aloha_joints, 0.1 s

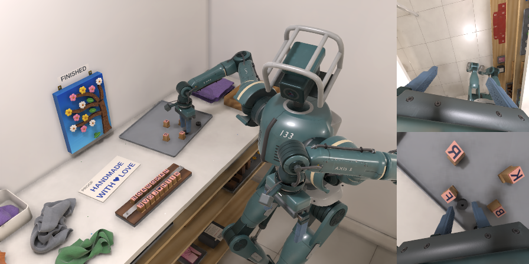R joints 80 121 -97 116 -92 73 -11, 194 -549 842, 0 0 -100, 10 -100 0, 40. L joints -9 129 31 99 131 -100 26, 369 348 1164, 0 0 -100, 0 -100 0, 110. Torso joints 338. Base. Camera 866 832 1927, -38 -71 -59, -88 48 -1
[-0.163, 2.244, 0.549, 1.720, 2.288, -1.741, 0.461, 1.00, 1.398, 2.114, -1.696, 2.027, -1.609, 1.282, -0.184, 0.36, 0.338, 0.000, 0.000, 0.000]

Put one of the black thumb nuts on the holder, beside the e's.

[-0.162, 2.243, 0.549, 1.720, 2.288, -1.741, 0.461, 1.00, 1.387, 2.096, -1.742, 2.018, -1.629, 1.230, -0.172, 0.36, 0.338, 0.000, 0.000, 0.000]
